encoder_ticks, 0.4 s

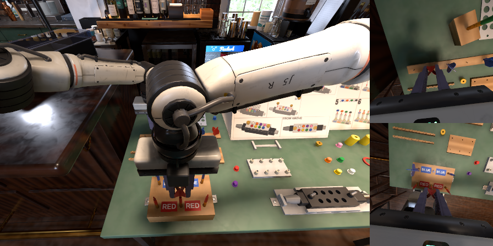R joints 108 11 -95 115 -74 82 -80, 295 15 997, 0 0 -100, 5 -100 0, 24. L joints 100 12 -124 61 116 -69 43, 579 120 885, 0 0 -100, 5 -100 0, 24. Torso joints 377. Base. Camera 152 2 1350, 72 1 -69, 2 -100 0
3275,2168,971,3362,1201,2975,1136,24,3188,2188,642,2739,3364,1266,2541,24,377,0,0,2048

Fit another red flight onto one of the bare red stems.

3282,2167,961,3363,1203,2964,1254,0,3205,2193,653,2746,3367,1247,2543,0,377,0,0,2048
